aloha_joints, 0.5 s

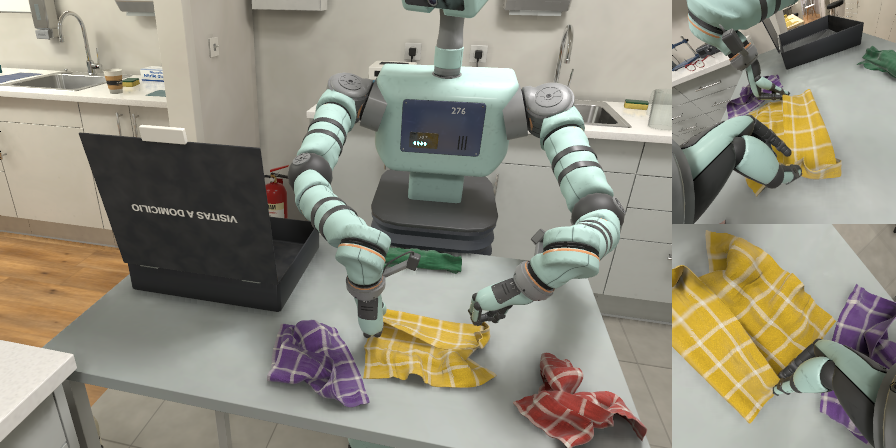R joints 74 21 -54 48 114 -118 80, 530 -81 28, -76 7 -64, 64 0 -77, 0, tips 8 36 105, 14 42 105, 5 39 53. L joints 60 27 -26 64 116 -114 6, 536 107 66, -39 1 -92, -30 94 14, 8, tips 13 -25 104, 13 -53 105, 5 -37 62. Torso joints 252. Base. Camera 1310 -8 598, -89 -18 -43, -20 98 1
[1.046, 0.464, -0.455, 1.115, 2.029, -1.995, 0.108, 0.10, 0.013, -0.025, 0.104, 0.013, -0.053, 0.105, 0.005, -0.037, 0.062, 1.293, 0.372, -0.936, 0.837, 1.993, -2.065, 1.391, 0.00, 0.008, 0.036, 0.105, 0.014, 0.042, 0.105, 0.005, 0.039, 0.053, 0.252, 0.000, 0.000, 0.000]

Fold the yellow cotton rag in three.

[0.880, 0.547, -0.407, 1.516, 1.934, -1.912, 0.092, 0.09, 0.013, -0.025, 0.104, 0.013, -0.054, 0.105, 0.005, -0.037, 0.062, 1.294, 0.370, -0.936, 0.832, 1.992, -2.065, 1.388, 0.00, 0.014, 0.053, 0.100, 0.016, 0.028, 0.100, 0.005, 0.038, 0.053, 0.252, 0.000, 0.000, 0.000]
